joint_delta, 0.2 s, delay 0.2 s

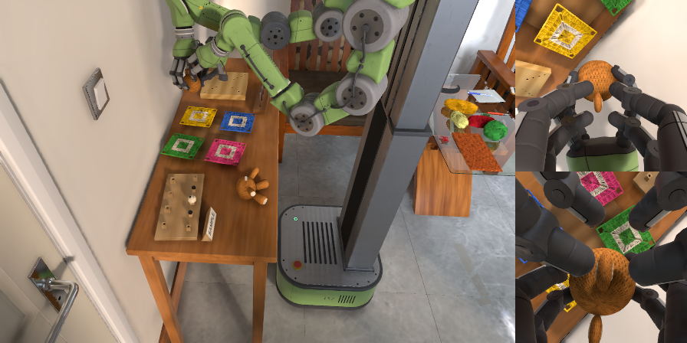R joints -2 14 53 46 136 153 78, 566 -98 990, -8 31 -95, 68 71 18, 43, tips 20 -28 145, 18 30 145, -18 32 145, -18 -29 145. L joints -29 -2 35 101 146 114 26, 533 -69 1049, 54 -37 -76, 76 60 25, 15, tips 18 15 146, 18 -15 147, -18 -16 146, -18 16 147. Torso joints 760. Base. Camera 301 984 1643, 2 -72 -70, -100 -5 2

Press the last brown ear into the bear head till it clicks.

R500501499500500500500485t498542480i503441461m503440457r503558457 L411455466557366358621499t500500500i500500500m500500500r500500500 B500500500
